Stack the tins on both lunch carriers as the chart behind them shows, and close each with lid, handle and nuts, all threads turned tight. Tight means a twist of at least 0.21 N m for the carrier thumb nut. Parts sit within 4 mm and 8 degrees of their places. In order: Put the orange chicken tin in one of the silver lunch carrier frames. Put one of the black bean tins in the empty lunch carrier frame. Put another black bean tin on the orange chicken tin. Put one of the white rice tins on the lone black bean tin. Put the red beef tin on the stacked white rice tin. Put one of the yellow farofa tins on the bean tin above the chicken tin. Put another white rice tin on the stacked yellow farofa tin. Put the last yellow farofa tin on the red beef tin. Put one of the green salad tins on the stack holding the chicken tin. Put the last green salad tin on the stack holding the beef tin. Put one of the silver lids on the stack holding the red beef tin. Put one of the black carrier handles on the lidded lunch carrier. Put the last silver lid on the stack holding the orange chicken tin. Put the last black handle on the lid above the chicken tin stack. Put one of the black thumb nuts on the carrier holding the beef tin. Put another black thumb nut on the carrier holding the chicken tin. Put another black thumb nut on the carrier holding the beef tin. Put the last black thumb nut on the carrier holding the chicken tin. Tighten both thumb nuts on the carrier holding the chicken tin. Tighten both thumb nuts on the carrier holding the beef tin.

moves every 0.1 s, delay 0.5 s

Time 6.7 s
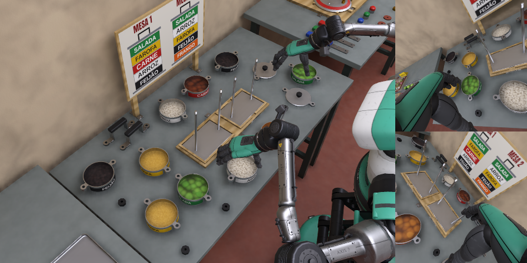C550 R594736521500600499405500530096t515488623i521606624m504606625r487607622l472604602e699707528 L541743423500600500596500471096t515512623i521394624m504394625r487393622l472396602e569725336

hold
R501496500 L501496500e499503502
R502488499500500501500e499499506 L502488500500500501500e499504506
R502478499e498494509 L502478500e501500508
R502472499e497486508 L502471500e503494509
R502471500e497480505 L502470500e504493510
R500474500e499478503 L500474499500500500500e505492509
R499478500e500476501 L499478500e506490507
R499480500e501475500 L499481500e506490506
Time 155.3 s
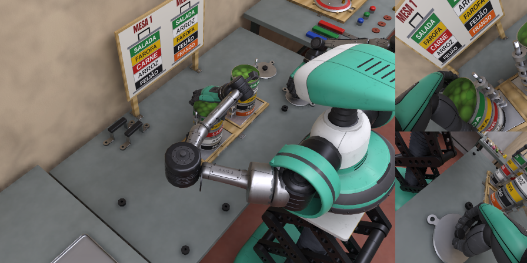C550 R618795549500600500435500424017t515529624i521561625m504561625r487556622l472558610e689711521 L519751486490599505576511436096t516509623i521389620m504390624r487393621l472393600e499708395

hold
R501491500 L500501500t498492502i500504502m500506501r500505501
R500480499 Lt499496501i500501500m500501500r500501500
R497462498500501500500t501515496i500490497m500495498 Lt500499500i500499499m500499499r500498500
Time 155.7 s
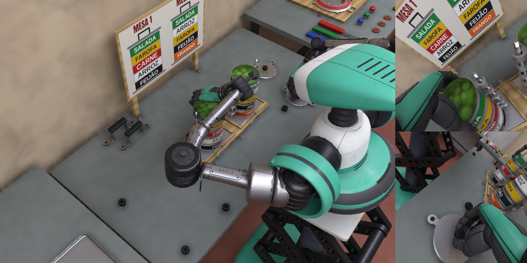C550 R618794549500600500435500424016t515529624i521561626m504560625r487554622l472556610e689711521 L519751486490599505576511436096t516509623i521389620m504390624r487393621l472393600e499708395

R493448495500503500500t501512496i500492497 L500500499t500500501i500498499m500498499r500498499l500498499
R486441491500507500500t501514496i500491497 L500492500t500501500i500497498m500498498r500498499l500497498
R479443486500511500500t501516495 L498482499t500501500i500497498m500497498r500498498l500497498
R471449481500515500500t501518494i499490496m500494497 L489474493t500504499i500494496m500495497r500495497l500495496
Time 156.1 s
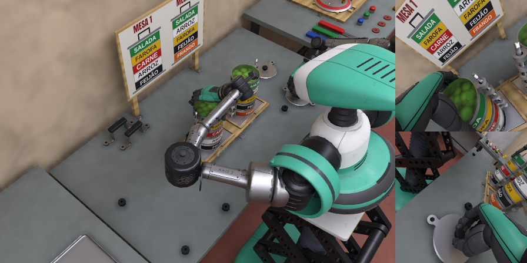C550 R619793549500600500435500424016t515529624i521561626m504560626r487554622l472556610e689711521 L519751487490599505576511436096t515513622i521390621m504391624r487394622l472393600e499708395

R465453478500517500500 L477475485501500501500t500510495i500487491m500490493r501491494l500491492
R460457475500519500500 L462485477502501501500t502515491i500486490m500489491r501491494l498489490
R458459474499521500500t502517495i499489497 L450497473502501501500t502513491m500491492r500489492l498492492e497503449
R457460473499521500500 L441506475502501501500t500507494m500496497r500492495l499497497e500506450
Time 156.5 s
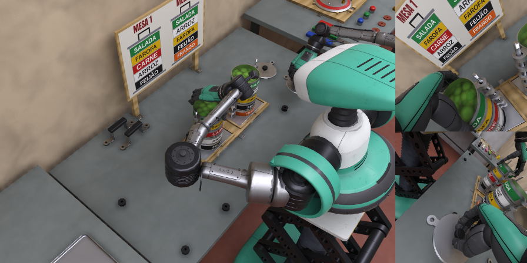C550 R615772547500600500430500428016t515529624i522560626m504560626r487554622l472556610e693708517 L519750487490599505576511436096t516514622i521387619m504388622r487391620l472391599e499708395

R458460474500521500500 L439509482502501502500t498502498i500498499m500500501e502507460
R457462474500521500500 L439513491502501502500i500500501e503509473
R457464474500522501500 L439516499502501502500i500502502l500501501
R454466473500522501500 L439517506503501502500i500504503
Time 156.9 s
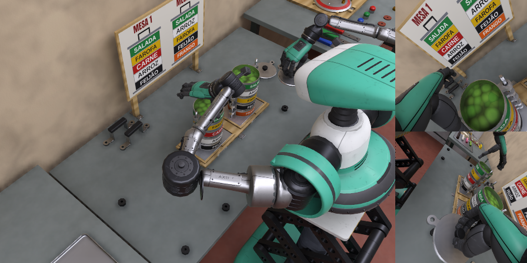C550 R600754538500600501415500447016t515530624i521561625m503560625r487554622l472556610e694706516 L508742480489599506575513435096t517527616i521373609m504377614r488381614l471380590e498706386

R453471471500523501500 L440521511503501502500i500504503
R450475470499523501500e438502528 L441521515503501502500i500504503
R448479469499523501500 L442522517502501502500
R447485468500522500500 L443521518502501502500e498507526
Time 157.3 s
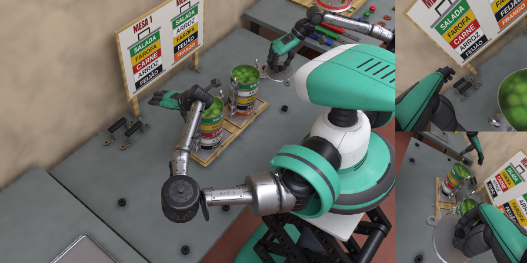C550 R583738527500600501404501473016t515530624i521561626m503560625r487554622l472556610e688708522 L484746474487599509574515434096t515531612i521371608m504375613r487375610l470379588e498709369

R447490467500522500500 L443522518503501502500e499507529
R446494467500522501500 L442521518503501502500
R446497466500521501500 L444521517503501502500
R446500466500521501500e426483483 L450519516502501502500
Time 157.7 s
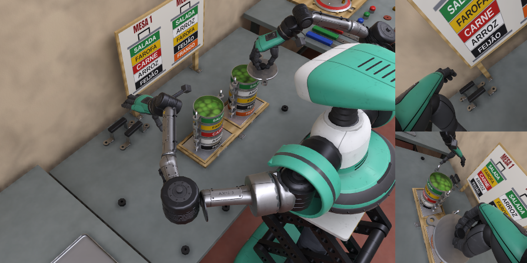C550 R564727516500600500400500504016t515530624i521561626m503560625r487554622l472556610e668710533 L460754478485598512572519434096t515531612i521376612m504376614r487375610l470380589e498713371

R447500467500521500500e430483476 L459517514502501502500
R453500471500518501500e441484473 L475515510
R462501475500515501500 L489513505501500502500
R475503484500510501500 L497508503r500499499
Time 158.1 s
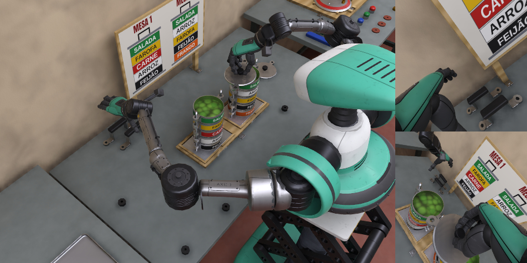C550 R542723503500600501406500533016t515530624i521561626m503560625r487554622l472556610e636707538 L437763485484598514571521433096t515531612i521377612m504376614r487375610l470380589e498716383

R485506492499506500500
R493507499 Lm499497498r499497498
R497507501 Lm499495498
L501503503r499495497
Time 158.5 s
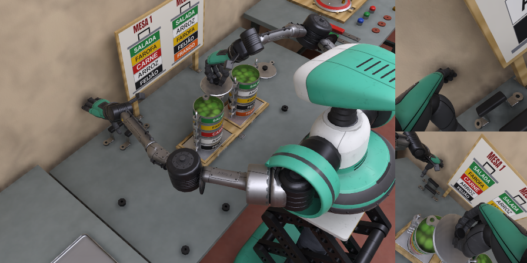C550 R522723490500600501418499557016t515530624i521561626m503560625r487554622l472556610e608701529 L422770489483597517569524432096t515531612i521377612m504379615r488377611l470380589e501721399

Lm499494498
Rt501516495m501493497 Lm499494498r499495497
Lm498494497r499495497
Lm498494497r498494497
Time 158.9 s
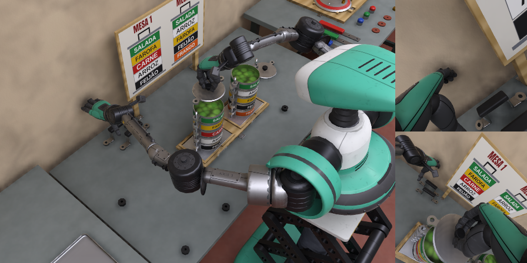C550 R517725487500600501422499563016t515530624i521561626m503560625r487554622l472556610e600699524 L422771488480596517569526432096t515531612i521377612m505379615r488378611l470380589e501722399

Lm498493497
R498501502
R497502503 Lm499493497r499494497
R496502503 Lr499493497
Lr499493496
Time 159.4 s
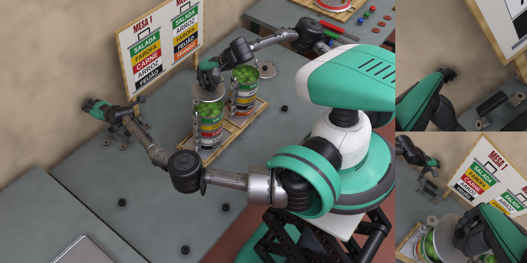C550 R517725487500600501422499563016t515530624i521561626m504560625r487554622l472556610e600700524 L422771488480596518569527433096t515531612i521377612m504377614r488377610l470380589e501722399

hold
Rt501514496m501494498 Lm499493496
Rt500511497i499491497m501495498
Lm499492496r499492496
R499503501
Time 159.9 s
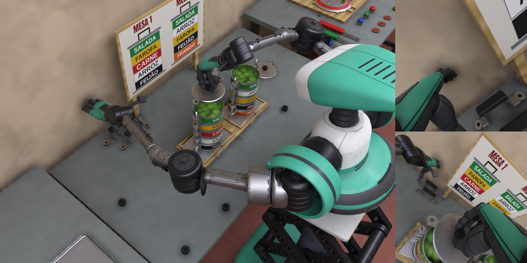C550 R517726487500600501422499563016t515530624i521561626m504560625r487554622l472556610e600700524 L422771488480596518569527433096t515531612i521377612m504377614r487377610l470380589e501722399

R500505500500501501500t501512497
R501507499500501502500
R501507499500502502500 L499501504m498492496r498492495
R500507499500501502500
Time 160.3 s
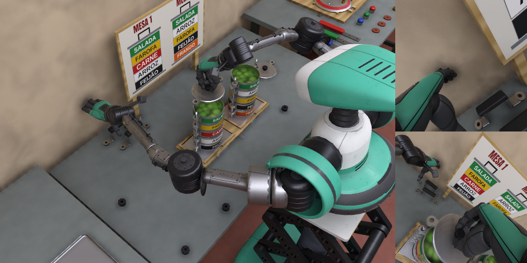C550 R516726487500600501422499563016t515529624i521560626m504561625r487554622l472556610e600700524 L422771488480596517569526433096t515531612i521377612m504377614r488376610l470380589e501722399

R500506500501501502500
R499506500 Lr498491495
R499506501
R498506501 Lm498491496
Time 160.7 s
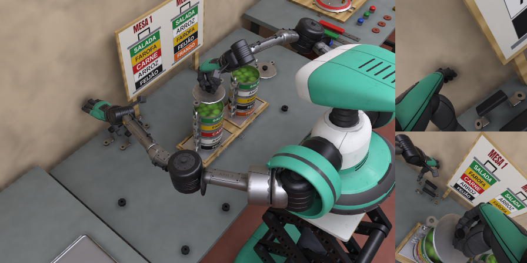C550 R517727487498600501423498564017t514529624i521560626m504560625r487554622l472556610e601701525 L422771488480596517569526433096t515531612i521377612m504376614r488376610l470380589e501722399

R498507502
R498507502
R498507502
R498506501 Lr499491495
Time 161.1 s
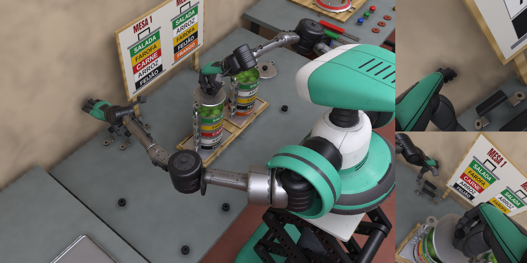C550 R518729486495600502424495564017t514529624i521560626m504560625r487554622l472556610e601702525 L422771488480596517569526433096t515531612i521377612m504376614r487376610l470380589e501722399

R497506501
R497506501 Lr499490494
R498506502
R498506502
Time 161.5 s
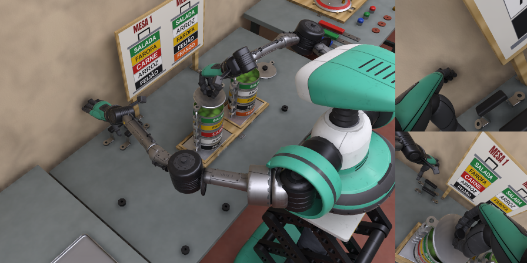C550 R518732486495600502424495564017t514529624i521560626m504560625r487554622l472556610e601703526 L422771488480596517569526433096t515531612i521377612m504376614r487376610l470380589e501722399

R498507502
R498507501
R498506501t502512497 Lm499491496
R498504501 Lm499491495
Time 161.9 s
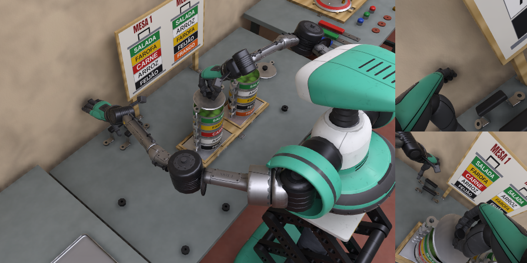C550 R518734486495600502424495564017t514529624i521560626m504560625r487554622l472556610e601704526 L422771488480596517569526433096t515531612i521377612m504376614r487376610l470380589e501722399

hold
Lr499489494
Lr498489494
hold
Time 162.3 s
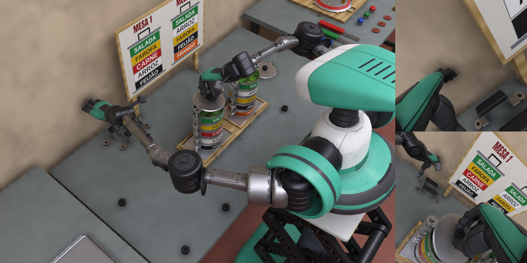C550 R518736486495600502424495564017t514529624i521560626m504560625r487554622l472556610e602706526 L422771488480596517569526433096t515531612i521377612m504376614r487376610l470380589e501722399

hold
Lr498489493
R497502502
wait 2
Rt503513497 L498502501500500500500m498491496
hold
R498501501 Lm498492496r497489493
hold
L498500503
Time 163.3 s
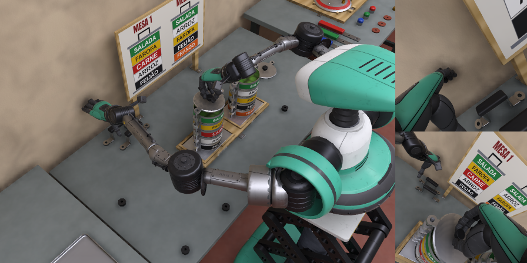C550 R518736486495600502424495564017t515528624i521560626m504560625r487554622l472556610e602706526 L422771488480596517569526433096t515531612i521377612m504376613r488376610l470380589e501722399

hold
R497501501500500499500 Lm497493497r496490493
R496502501499500497500 Lm497494497
R496503501499500496500
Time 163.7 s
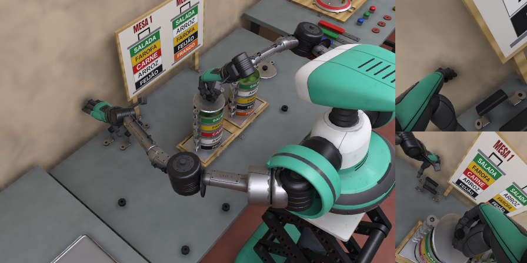C550 R518737486496600502424495564017t516528625i521560626m504560625r487554622l472556610e602706526 L422772488478596518569528433096t515531612i521377612m505374613r488375610l470380589e500722397

R497504501500500497500
R498505501
R498506501 Lm498494498r496490493
R498506501
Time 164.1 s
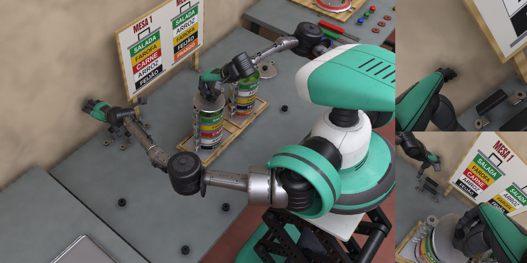C550 R518737486496600502424495564017t515528625i521560626m504560625r487554622l472556610e601706526 L422772488478596518569528433096t515531612i521377612m504374613r488375610l470380589e500722398

R498506501
R498505501 Lm497495498
R498506501
R498506500
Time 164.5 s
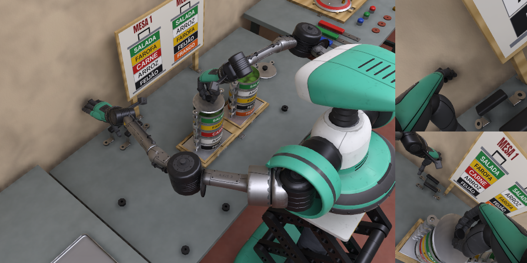C550 R517738486500600502424498564017t516528625i521560626m504560625r487554622l472556610e600706525 L422772488478596518568528433096t515531612i521377612m504375613r488375610l470380589e500722398

R499506500 Lr497491494
R499505500
R498504501 Lm498495499
Rt501513497 Lm498496499
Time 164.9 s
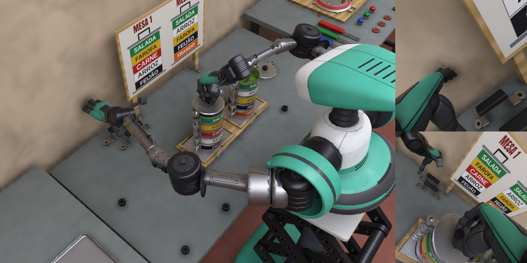C550 R517740486499600502423498564017t516528625i521560626m504560625r487554622l472556610e600707525 L422772488479596518568528433096t515531612i521377612m504375613r487375609l470380589e500722398

hold
hold
Lr497491495
hold
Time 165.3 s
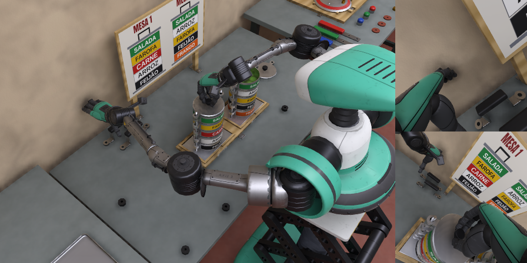C550 R517742486499600502424498564017t516528625i521560626m504560625r487554622l472556610e601708526 L422772488479596518568528433096t515531612i521377612m504375613r487375609l470380589e500722398

R499500500
hold
Lm498496498
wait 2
Rt500508498i500495498m500498499 Lr498490495
Rt500501500i500499500m500499500
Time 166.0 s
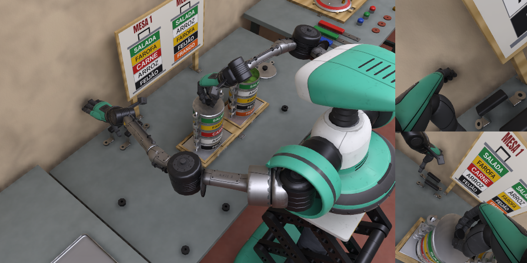C550 R517742486499600502424498564017t515528625i521560626m504560625r487554622l472556610e600708526 L422772488478596518568528433096t515531612i521377612m504375614r487375609l470380589e500722398

Rt500499500i500501500m500501500r500501500l500501500
Rt500499500i500501500m500501500r500502500l500502500 Lm499496498
Rt500498500i500502500m500502500r500503500l500503500 Lm500496498r496490493
Rt500498500i500503500m500503500r500503500l500503500
Rt500494500i500509500m500508500r500509500l501508500
Rt500490500i500513500m500513500r500520500l500518500
Rt500487500i500516500m500516500r500523500l499517501
Ri500512500m500513500l499518499 Lm501496498r495490493
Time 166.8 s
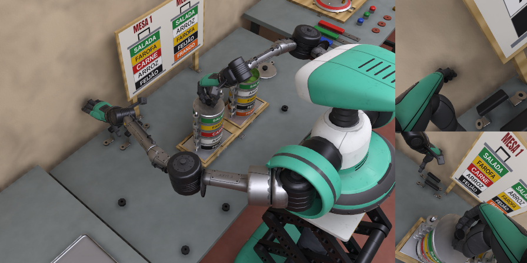C550 R517742486499600502424498564020t515526625i521562626m504561625r487555622l472558610e600708526 L422771488478596518569528433096t515531612i521377612m503375613r488375610l470380589e500722398

Rr500508500l500510499
hold
Lm501497499r495490494
hold
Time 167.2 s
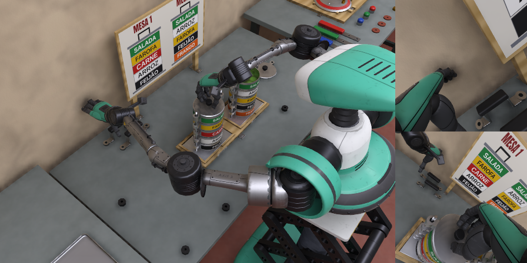C550 R517742486499600502424498564039t515518625i521573626m504572625r487570622l472571610e600708526 L422772488478596518569528433096t515531612i521377612m503375613r488375610l470380589e500722398

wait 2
R498497501
R498489501 Lr494490494
R500481506
R504476518 Lm502497500
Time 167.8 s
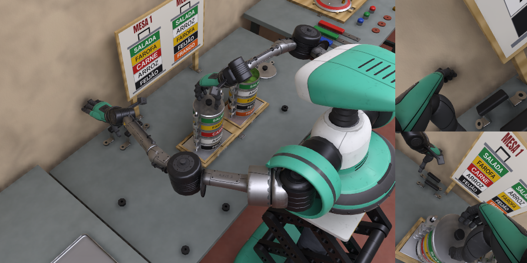C550 R517742486499600502424498564057t515511625i521582626m504583625r487583622l472584609e600708526 L422772488478596518569528433096t515531612i521377612m503375613r488375609l470380589e500722398

R508478534
R512488549e534497519
R515498559e540502520
R516501563e543505519
R516501563e541506515
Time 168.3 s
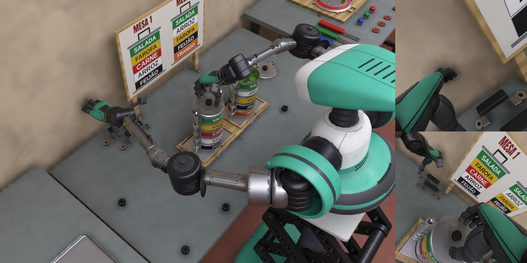C550 R517738486499600502423498564057t515511625i521582626m504583625r487583622l472584609e600707525 L422772488478596518569528433096t515531612i521377612m503375613r488375609l470380589e500722398

R516501562e539506512
R517502562e537506509 Lm501497498
R519507561499500499500e535507507
R522510559e535507505
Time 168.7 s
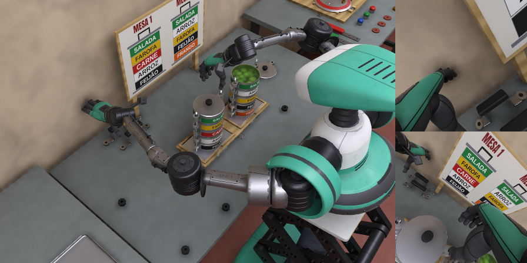C550 R522732504499600502424498564057t515511625i521582626m504583625r487583622l472584609e612705532 L422772488478596518569528433096t515531612i521377612m504376614r487375609l470380589e500722398

R525515556e535509503
R528520553e538509501 Lr495490494
R531526549e537509500
R534531544e538509498
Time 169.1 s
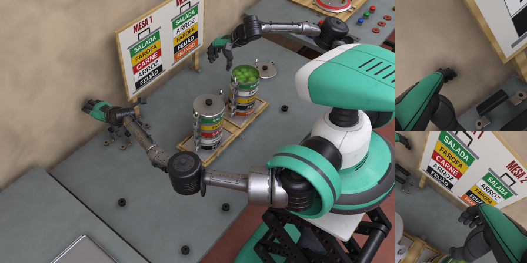C550 R530732528499600501423499564057t515511625i521582626m504583625r487583622l472584609e628708537 L422772488478596518569528433096t515531612i521377612m504376614r487375610l470380589e500722398

R536536539e540509495
R536536536 Lm500498499
R538539534
R538540533
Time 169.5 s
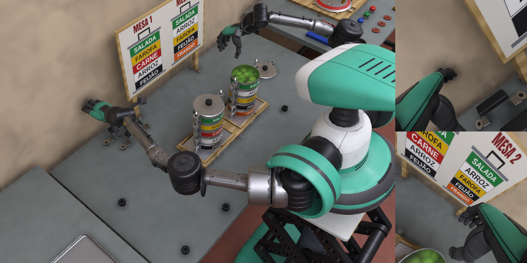C550 R540738551500600500423500564057t515511625i521582626m504583625r487583622l472585609e642711538 L422772488478596518569528433096t515531612i521377612m505376613r487375610l470380589e501722398

R538539532 Lr496489494
R537540532499500500500 Lm499497499
R537540532
R536538531 Lr496489493
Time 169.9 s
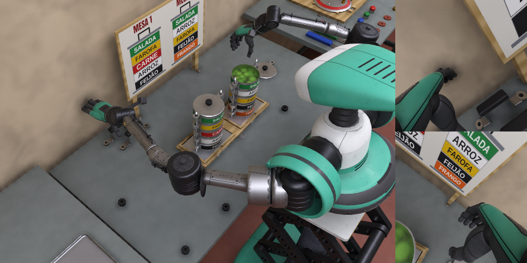C550 R553749565500600500423500564057t515511625i521582626m504583625r487583622l472585609e657714537 L422772488478596518569528433096t515531612i521377612m505376613r487376610l470380589e501722398

R532535528
R525530522
R513523513
R504515506 Lr497489492
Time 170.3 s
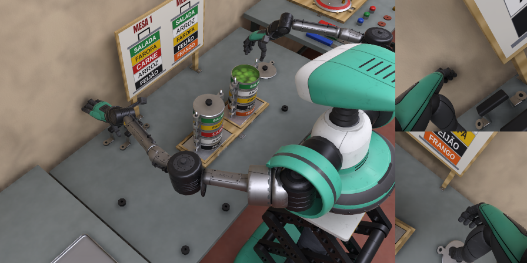C550 R571767580500600500423500564057t515511625i521582626m504583625r487583622l472585609e669716533 L422771488478596518569528433096t515531612i521377612m504375613r487375610l470380589e501722398

R498508501
Lm499498499
hold
R499500501
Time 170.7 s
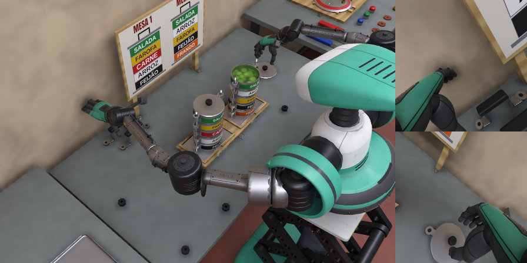C550 R584781591500600500423500564057t515511625i521582626m504583625r487583622l472585609e673717531 L422771488478596518569528433096t515531612i521377612m504375613r487375610l470380589e501722398

Lt500498501i500501501m499500501r499493497l500499500
R499504501500499500500 Lt500493504i500507505m500506505r500504504l501504504
R499510500500498500500 Lt500488507i500512508m500512508r500511508l502510509
R499518500500497500500 Li500512508m500513508r500512508l501512510
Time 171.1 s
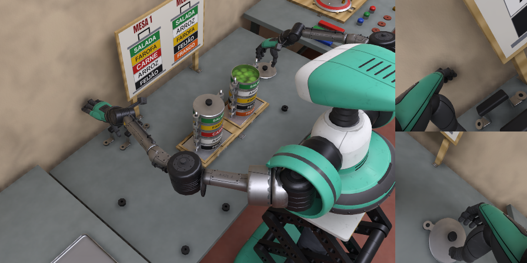C550 R586785592500600500423500564057t515511625i521582626m504583625r487583622l472585609e673718531 L422772488478596518569528433096t515531612i521377612m504376613r487375610l470380589e501722398

R499521499500497500500 Li500511507m500512507r500513508l500511508
R500519499 Lt500497501i500511505m500511504r500512505l500510506
R501513499500499500500 Lt500497501i500513503m500512502r500513502l500510505
R500506500 Lt500494504i500511502m500511501r500512500l500508504
R500502500 Lt500493503i500509500m500512500r500512500l500502501
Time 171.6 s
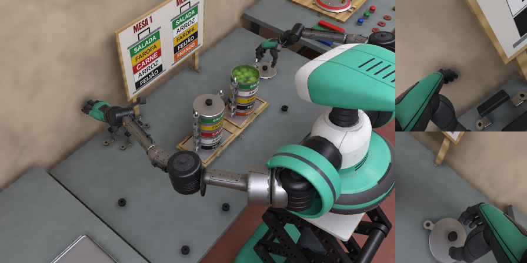C550 R586786592500600500422500563057t515511625i521582626m504583625r487583622l472585609e673718531 L421772488479596518569528433096t515524616i521383617m504381618r487380614l472386595e501722398

Lt500490503i500511500m500512500r500513500l500502501
Lt500490502i500512500m500512500r500513500l500506502
Lt500488501i500512500m500512500r500511500l500508503
Lt500486500i500505500m500505500r500505500l500509502
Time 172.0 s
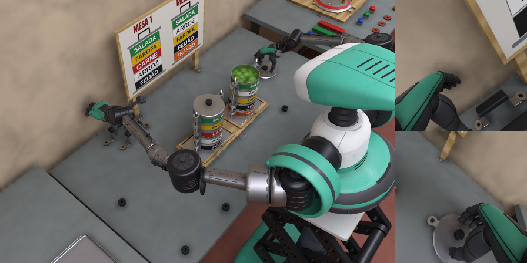C550 R585794592500600500421500561057t515511625i521582626m504583625r487583622l472585609e671720531 L422772489480596517569526433096t515517620i521399625m504397625r487397622l472401605e501722399

Lt500488500i500504500m500504500r500503500l500507501
Lt500488500
Lt500497500i500504500m500503500l500503500
Lt500499500i500501500m500501500l500499500
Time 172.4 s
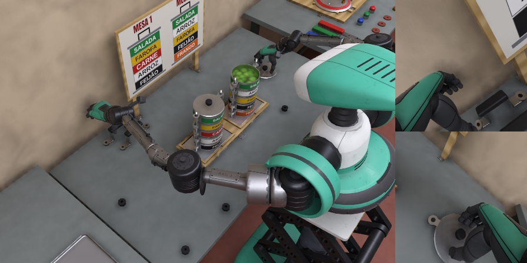C550 R585794592500600500421500561057t515511625i521582626m504583625r487583622l472585609e671720531 L422772489480596517569526433079t515506624i521413625m504413625r487414621l472406607e501722399

Lt500499500l500501500
Lt500492500i500503500m500501500
Lt500498500i500499500m500499500l500499500
Lt500499500l500501500
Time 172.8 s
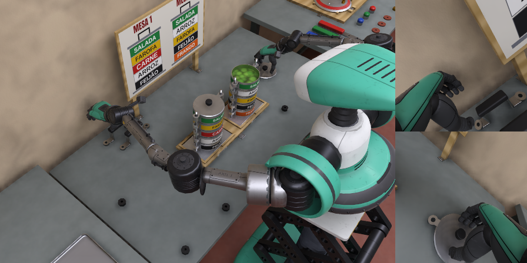C550 R585794592500600500421500561057t515511625i521582626m504583625r487583622l472585609e671720531 L422772489480596517569526433056t515491624i521420625m504420625r487420621l472416610e501722399

Lm500499500
hold
hold
L501500500
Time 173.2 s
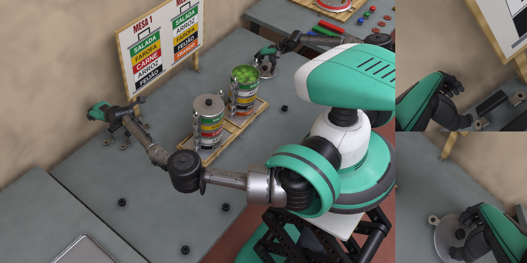C550 R585794592500600500421500561057t515511625i521582626m504583625r487583622l472585609e671720531 L422772489480596517569526433048t515485624i521423625m504421625r487420621l472418610e501722399

L504505503
L508512506500500499500
L513522510
L514528511499499499500
L512527510
L507519506
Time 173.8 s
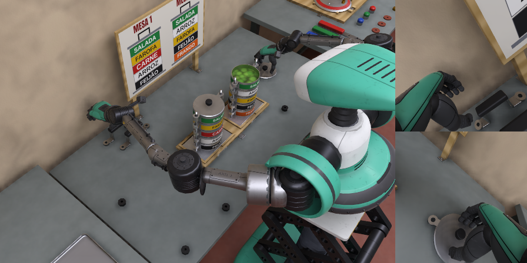C550 R585794592500600500421500561057t515511625i521582626m504583625r487583622l472585609e671720531 L422772489480596517569526433051t515486624i521421625m504420625r487420621l472419610e501722399

L503510502
hold
hold
hold
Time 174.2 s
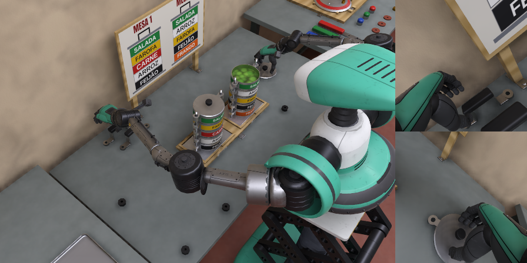C550 R585794592500600500421500561057t515511625i521582626m504583625r487583622l472585609e671720531 L427781493481597516570525433051t515486624i521421625m504420625r487420621l472419610e502725401

L500500500
hold
R501499499
R502498499
hold
